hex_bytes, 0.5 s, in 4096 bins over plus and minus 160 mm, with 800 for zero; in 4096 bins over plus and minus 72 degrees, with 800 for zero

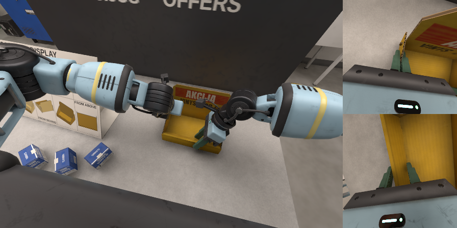R 96 465 238, -44 90 -7, 26 20 95, 37. L -3 440 366, 15 84 52, 96 1 -29, 2. Base. Head 12 52. Camera 1298, 0 79 61, 100 0 0

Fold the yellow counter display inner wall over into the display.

7E779482D8078037FBD29800800800800800800FFF800800800800800
